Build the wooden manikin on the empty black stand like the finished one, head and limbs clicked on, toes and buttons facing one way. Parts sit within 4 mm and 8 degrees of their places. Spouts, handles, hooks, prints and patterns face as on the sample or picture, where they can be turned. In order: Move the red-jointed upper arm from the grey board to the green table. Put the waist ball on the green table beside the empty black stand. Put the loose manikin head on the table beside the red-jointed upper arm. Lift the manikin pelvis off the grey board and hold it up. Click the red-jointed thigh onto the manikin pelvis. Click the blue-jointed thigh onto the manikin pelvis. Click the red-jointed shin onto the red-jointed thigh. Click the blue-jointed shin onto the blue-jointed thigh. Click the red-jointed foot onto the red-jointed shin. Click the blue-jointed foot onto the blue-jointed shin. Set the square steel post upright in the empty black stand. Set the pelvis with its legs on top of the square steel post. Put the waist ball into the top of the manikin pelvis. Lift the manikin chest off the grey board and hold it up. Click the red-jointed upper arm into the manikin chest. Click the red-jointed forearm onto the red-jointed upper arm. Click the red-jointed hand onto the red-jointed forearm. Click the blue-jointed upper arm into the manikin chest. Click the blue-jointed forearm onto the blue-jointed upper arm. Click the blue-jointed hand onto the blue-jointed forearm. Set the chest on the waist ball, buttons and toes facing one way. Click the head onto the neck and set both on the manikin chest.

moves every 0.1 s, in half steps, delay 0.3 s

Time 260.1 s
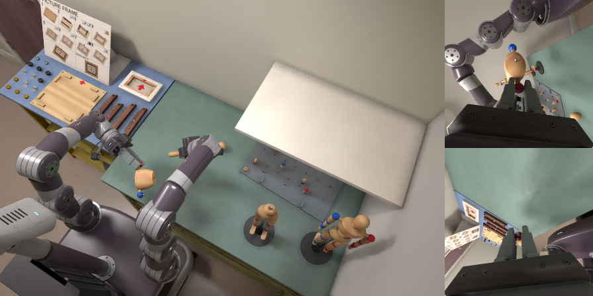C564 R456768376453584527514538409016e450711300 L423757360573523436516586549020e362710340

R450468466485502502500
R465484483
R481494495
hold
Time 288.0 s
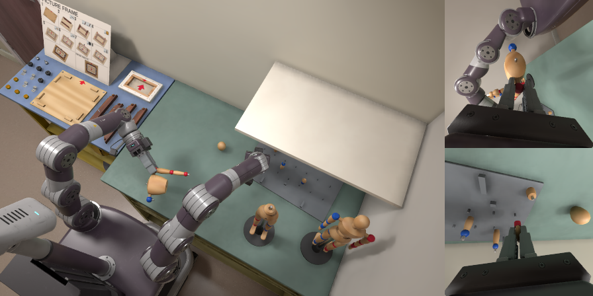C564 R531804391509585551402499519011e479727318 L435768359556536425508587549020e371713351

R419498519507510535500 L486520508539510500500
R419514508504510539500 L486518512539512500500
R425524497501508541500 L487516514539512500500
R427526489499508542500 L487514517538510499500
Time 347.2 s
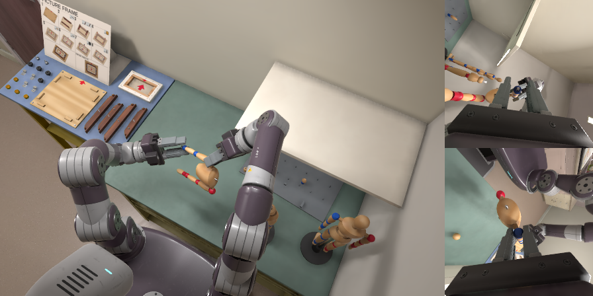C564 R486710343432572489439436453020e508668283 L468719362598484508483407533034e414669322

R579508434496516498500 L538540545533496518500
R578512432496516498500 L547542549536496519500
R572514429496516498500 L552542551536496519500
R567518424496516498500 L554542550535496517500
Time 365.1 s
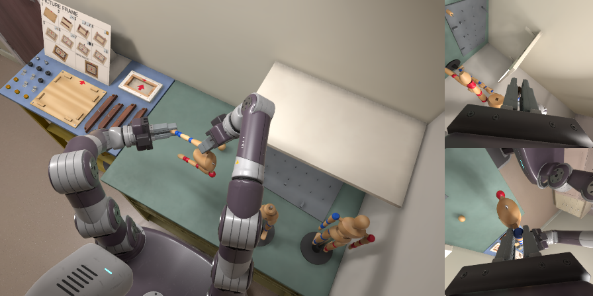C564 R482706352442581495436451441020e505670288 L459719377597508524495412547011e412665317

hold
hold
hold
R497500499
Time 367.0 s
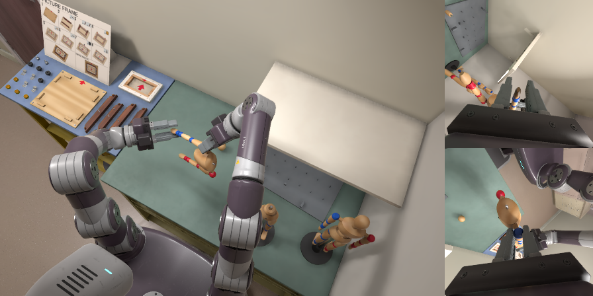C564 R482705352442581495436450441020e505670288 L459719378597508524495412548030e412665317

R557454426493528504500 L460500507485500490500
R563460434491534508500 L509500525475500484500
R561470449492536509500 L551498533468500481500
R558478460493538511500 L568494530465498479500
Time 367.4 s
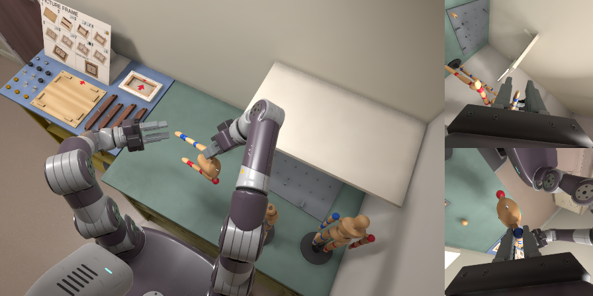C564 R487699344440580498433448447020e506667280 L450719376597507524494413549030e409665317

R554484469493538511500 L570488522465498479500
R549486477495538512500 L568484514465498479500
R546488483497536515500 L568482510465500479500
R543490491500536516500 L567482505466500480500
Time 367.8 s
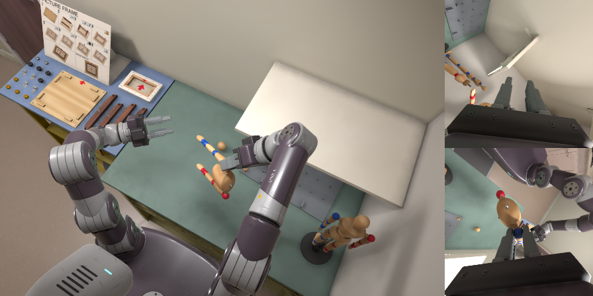C564 R499692333436576509425441468020e507663267 L457718382597499524483426566030e410668324

R543492498500536516500 L565482502464500481500
R544492505502536515500 L564480495464500481500
R544492509503534517500 L562480492464500481500
R545492514504534519500 L559480489464500481500
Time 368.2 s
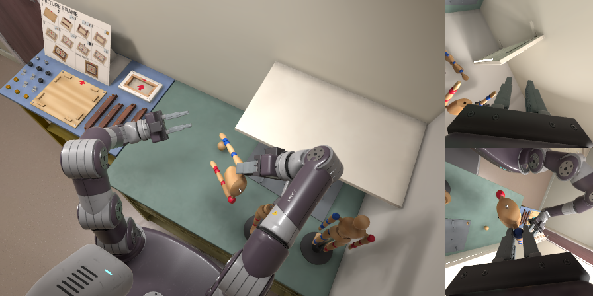C564 R509690329433569526427433490020e507662261 L471715385596491525474448582030e415668327

R545492518506534519500 L556478489465502479500
R548490523509534520500 L555478487465502479500
R548488528509534520500 L553478484464502481500
R550488531510532522500 L551478480464502481500
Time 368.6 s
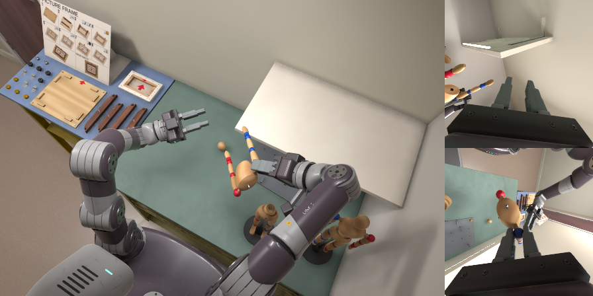C564 R519689332433561544435424506020e508662259 L484711384595485527469475592030e421668325

R549488534512532521500 L545480479464502481500
R551490537513532523500 L543480478465504479500
R552488542513530523500 L540480477465504479500
R552488546514530524500 L539480475466504480500
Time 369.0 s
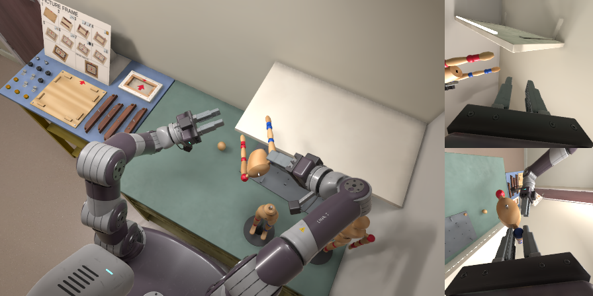C564 R529687338438548562450415515020e510662260 L496707382593479531469503595030e426667323

R547488547513528523500 L535480473466504480500
R540490546512524521500 L531480473466504480500
R529490539510518517500 L529482474464504481500
R517494529508514514500 L526482473464504481500
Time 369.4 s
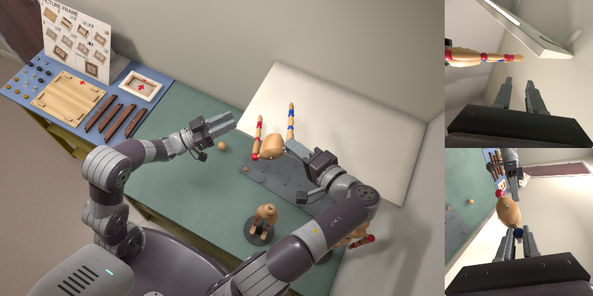C564 R540685347447532579468407517020e515663262 L505703377590474534474532591030e430667319

R507496517 L525482472466504480500
L523482471466504480500
L521484472466504480500
L519486473466504480500
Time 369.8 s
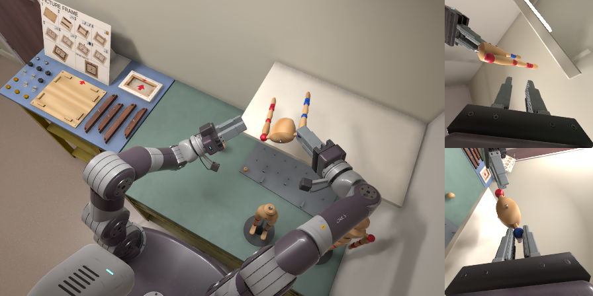C564 R548684356456520588484402514020e518665264 L512700372587470540484560578030e432665314

L515486473467506482500
L513486474467506482500
R497498499503500501500 L512488472466504480500
L510490473466502480500
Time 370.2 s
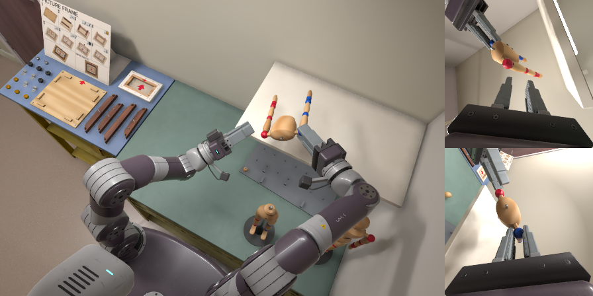C564 R548684356456520588484402514020e518665264 L517697367584469545495577563030e432665310

L508490474464504481500
R496496498 L508490474464504481500
L507492475464504481500
L505492476467502482500
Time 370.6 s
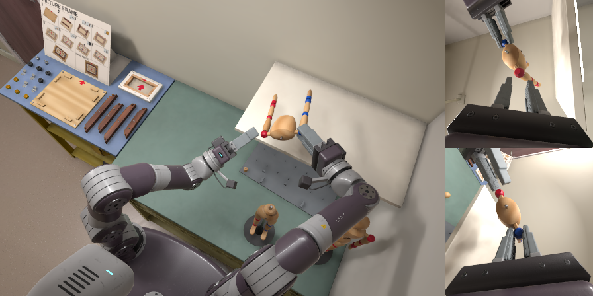C564 R548684356456519588484402513020e518665265 L520695362581469550508590542030e432664307

L505492476467502482537
L506492478464502481500
L507494480464502481500
L505494481465502483500
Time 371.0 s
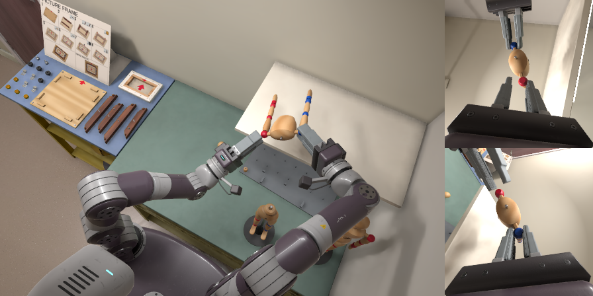C564 R548684356456519588484402513020e518665265 L522694357578472556522596517030e430663303

L507494484466502485500
L509492492470500487500
L513492499476500491500
L516492507484498493500
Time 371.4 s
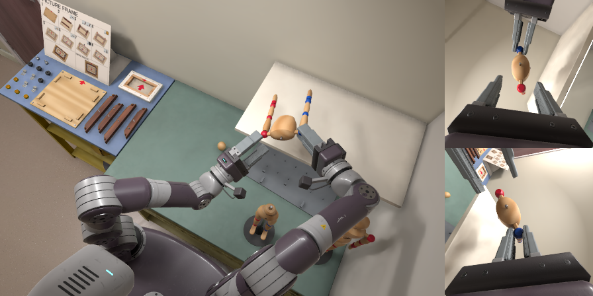C564 R548684356456519588484402513020e518665265 L524692352576478562536593489067e428663300

L512494509
L505496504497500499500
hold
hold
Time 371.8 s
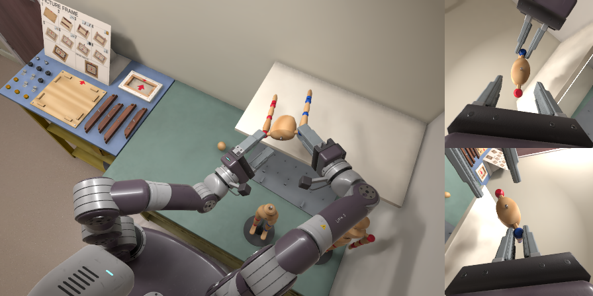C564 R548684356456519588484402513020e518665265 L527691353574483565542587475067e430663300

hold
hold
L497498499
hold
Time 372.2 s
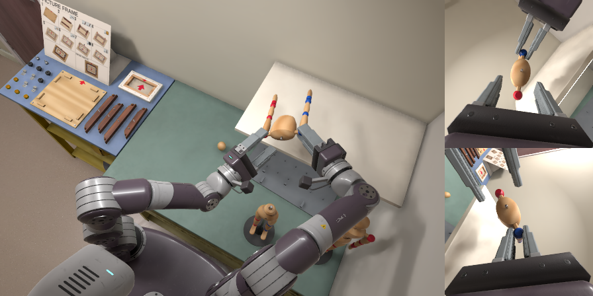C564 R548684356456519588484402513020e518665265 L528691353574483565542587475067e429663300

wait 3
R493498500 L494498501
hold
R494496501
R496496500
hold
hold
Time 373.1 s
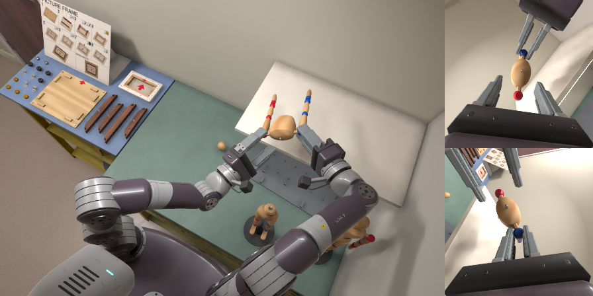C564 R548684356456519588484402513020e518665264 L527691354574483565542587475067e429663300

L508496502497498499500
L524492505
L535488510496498500500
L537488513496498500500
R497498499500500500500 L531490514497498499500
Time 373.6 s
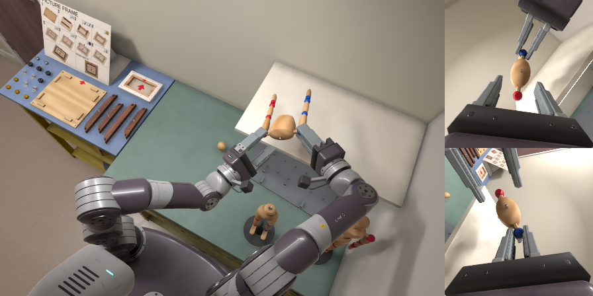C564 R547684356456519588484402513020e518665264 L529691354574484566542587474067e431663300

L523492517
L516494516
L510494513
L504496507
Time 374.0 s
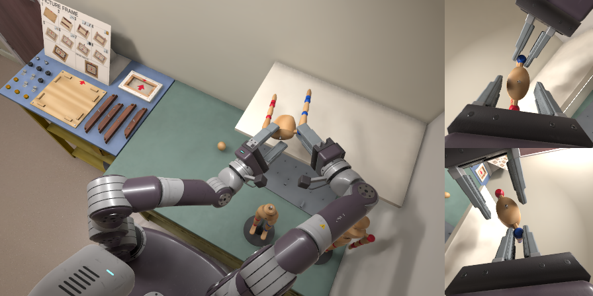C564 R548684356456519588484402513020e518665264 L536689357573486567542586473067e435664302

hold
hold
L496498498500500500460
L496498498500500500460
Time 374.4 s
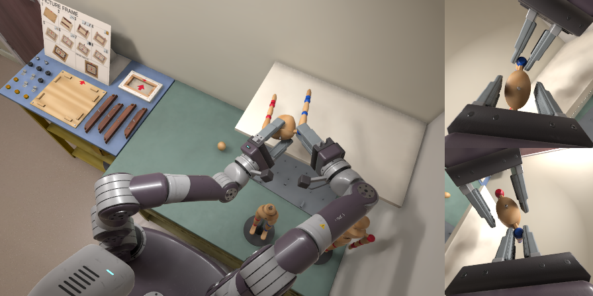C564 R548684356456519588484402513020e518665265 L539688360573485567543586473067e438665303

L496498498500500500460
R496496498 L496498498500500500490
L496498498500500500490
L496498498500500500490
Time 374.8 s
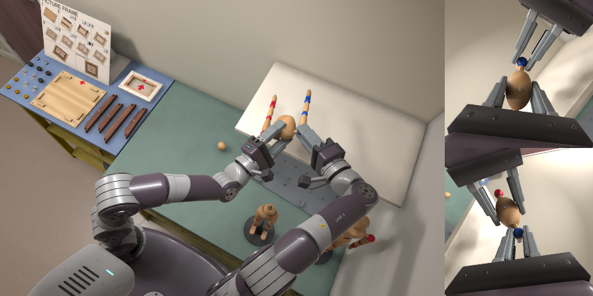C564 R548684356456519588484402513020e518665265 L539688360573485567543586473048e438665303

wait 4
R497498499500500500518
hold
hold
L496496500
R499496491
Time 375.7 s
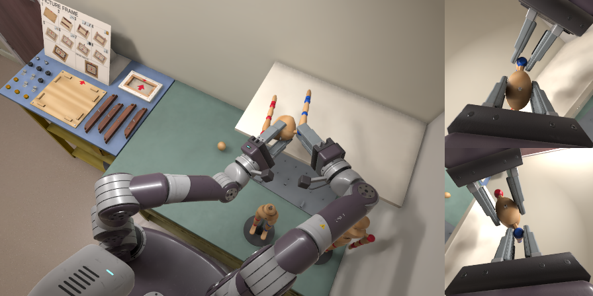C564 R548684356456519588484402513036e518665265 L539688359573486567542586473048e438665303

R507492473
R515490457501500495500
R516490452505496481500
R511492459508494470500
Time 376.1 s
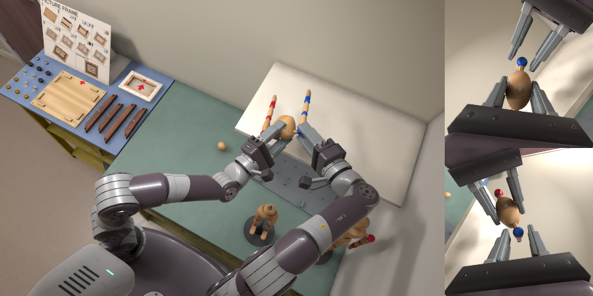C564 R548683355456519588484402513038e518665264 L539688360573486567542586472048e438665303

R506496474510492465500
R500498488510490462500
R497498495510490462500
R498498497510490462500
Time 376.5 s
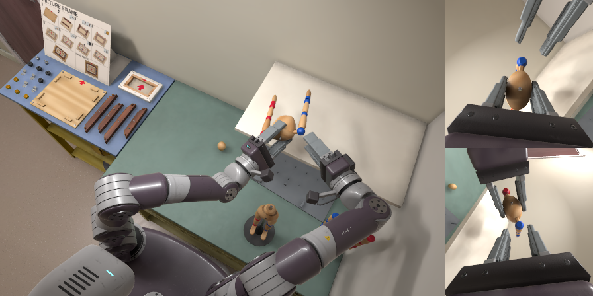C564 R552682347457521588470405508038e517664261 L539688359573486567542586473048e438665303

R498500497511490464500
R496500498511490464500
R495500499510490465500
R496498500509490463500
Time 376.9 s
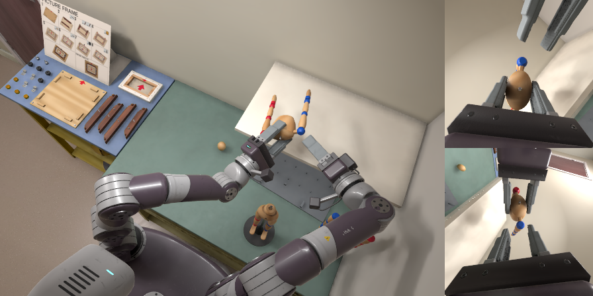C564 R552682345457527586445417498038e517664261 L539688360573486567542586473048e438665303

R497498499511490464500
R497500499511490464500
R496500500510490465500
R497498502509488463500
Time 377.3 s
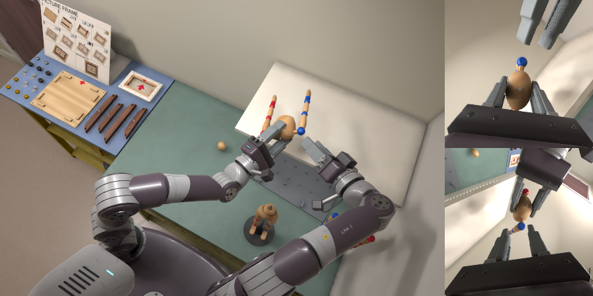C564 R552682346458531585426434488038e517664261 L539688360573486567542586473048e438665303

R497498502510488462500
R497498502511488464500
R496498500510488465500
R498498501510486465500
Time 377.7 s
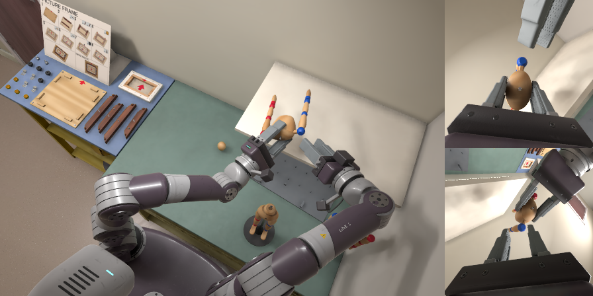C564 R552683346460536584413457477038e516664261 L539688360573486567542586473048e438665303

R498498501510486465500
R497498502510486465500
R497496502510488465500
R497496502510486465500
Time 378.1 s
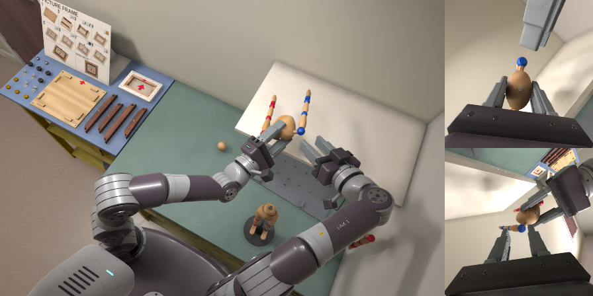C564 R552683347462540583408486464038e516664262 L539688360573486567542586473048e438665303

R497498502510486465500
R498498504510486465500
R498496504509486463500
R499496503509486463500
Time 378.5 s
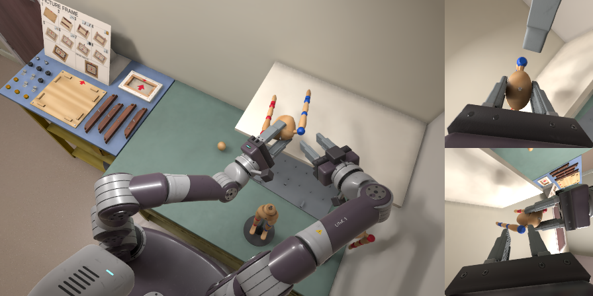C564 R552683347464543583411509456038e516664262 L539688360573486567542586473048e438665303

R498496501510486465500
R497496502510484465500
R498496504508484466500
R498496504508484466500
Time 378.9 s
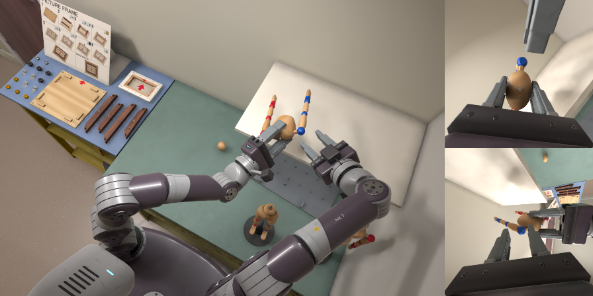C564 R553682348467547582421534449038e515664262 L539688360573486567542586473048e438665303

R499496503508484466500
R499494503510484465500
R498494504510484465500
R498494504508484466500
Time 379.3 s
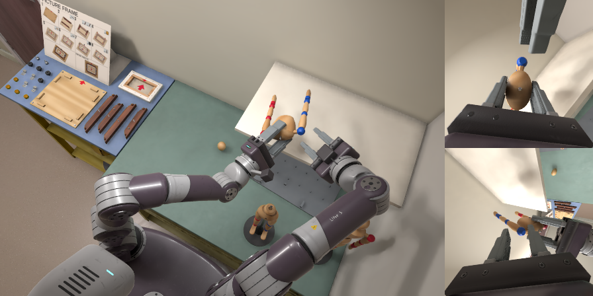C564 R553682349469550581439555443038e515664262 L539688360573486567542586473048e438665303

R498494504508484466500
R498496504508484466500
R499494503507484464500
R499494503507484464500
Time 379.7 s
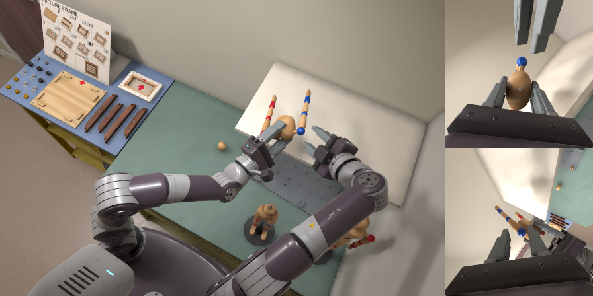C564 R553681350472552581462572441038e515664263 L539688360573486567542586473048e438665303

R499494503506484466500
R498494504506482466500
R498492504508482466500
R498492504507482464500
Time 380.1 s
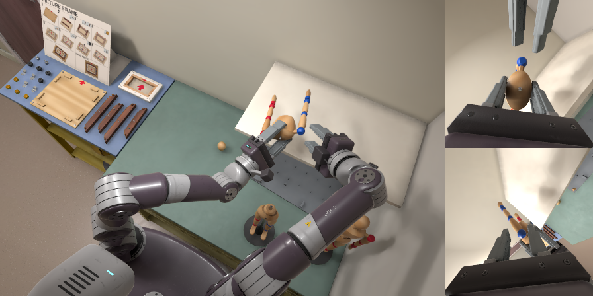C564 R554681351476554581489581442038e514663263 L539688360573486567542586473048e438665303

R498492504505482465500
R498492504506482466500
R500492504506482466500
R500490504506484466500
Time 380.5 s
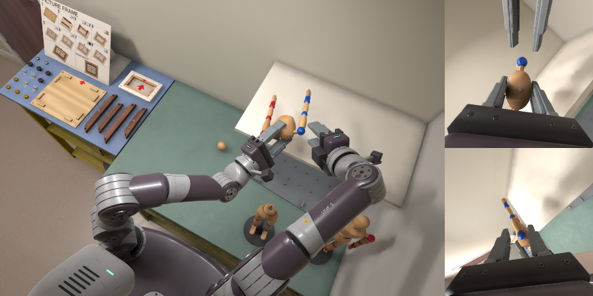C564 R554680352479556580518583447038e514663263 L539688360573486567542586473048e438665303

R499490505507482464500
R498492504505482465500
R498492504505482465500
R499490503505482465500
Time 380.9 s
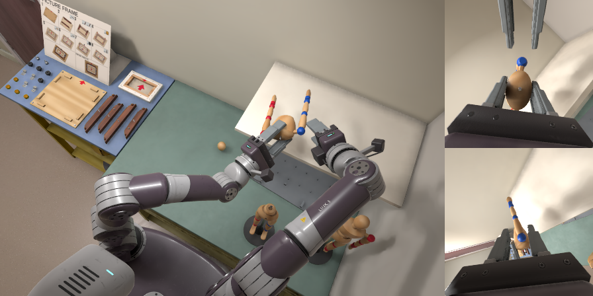C564 R555678353483557580544577454038e514664264 L539688360573486567542586473048e438665303

R499488503505482465500
R498490504505482465500
R498490504503482466500
R498490504503482466500
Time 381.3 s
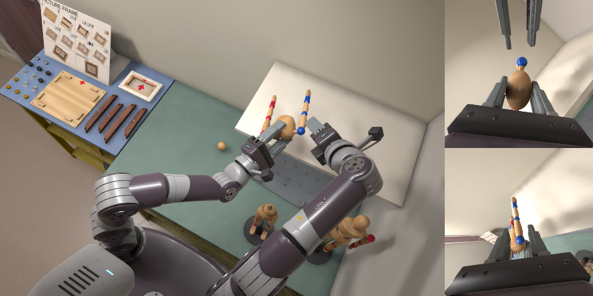C564 R555677354487558580568564464038e514663264 L539688360573486567542586473048e438665303

R499488505503482466500
R499488505505482465500
R498488504505482465500
R498488504503482466500
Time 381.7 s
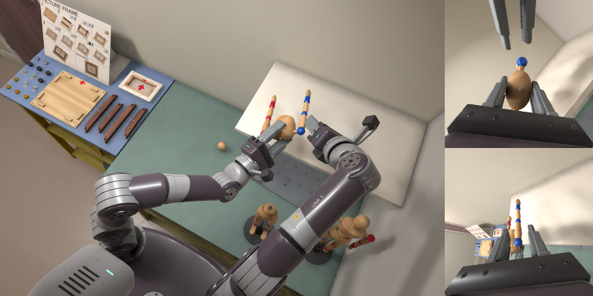C564 R555675356491559580586546476038e513663264 L539688360573486567542586473048e438665303

R498488504503482466500
R498488504502482467500
R498488504501484469500
R498490504502488476500
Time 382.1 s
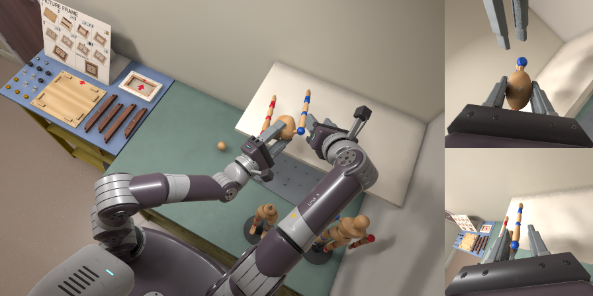C564 R556673357494559581597523490038e513663264 L539688360573486567542586473048e438665303

R497492502502492483500
R497494499501494490500
hold
hold
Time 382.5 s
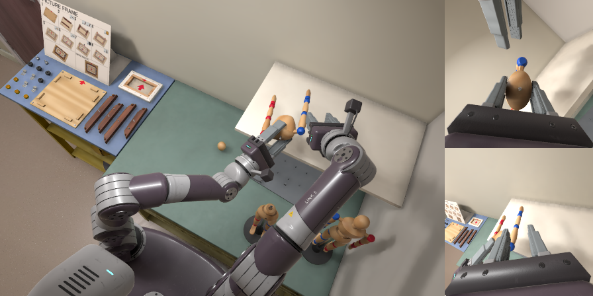C564 R556672358497558581600504501038e513663265 L539688360573486567542586473048e438665303

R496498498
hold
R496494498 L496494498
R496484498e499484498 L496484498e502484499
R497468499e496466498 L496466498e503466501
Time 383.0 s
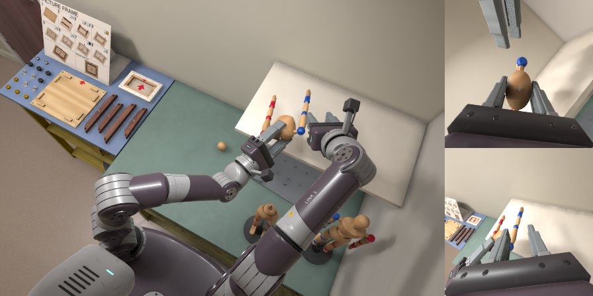C564 R556671358498558581600501503038e513663265 L539688360573486567542586473048e438665303

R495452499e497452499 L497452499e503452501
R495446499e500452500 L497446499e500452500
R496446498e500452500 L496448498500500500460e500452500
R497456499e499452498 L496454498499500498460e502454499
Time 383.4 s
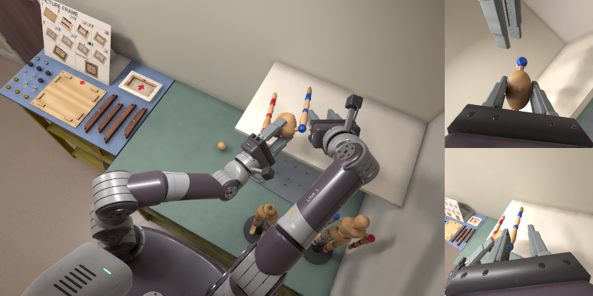C564 R556667358498558581600501502038e513660265 L539684360573486567543586473048e438661303

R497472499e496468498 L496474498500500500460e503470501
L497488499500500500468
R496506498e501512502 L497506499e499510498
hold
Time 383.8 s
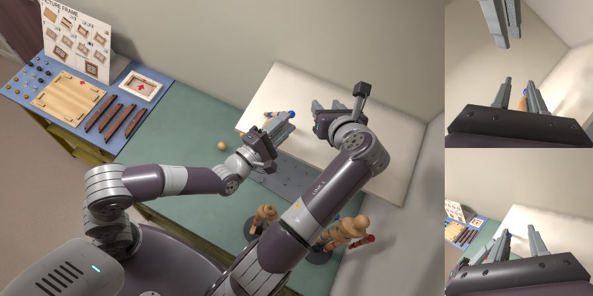C564 R556657358498558581600501503038e513650265 L539674360572486567543586472017e438651303

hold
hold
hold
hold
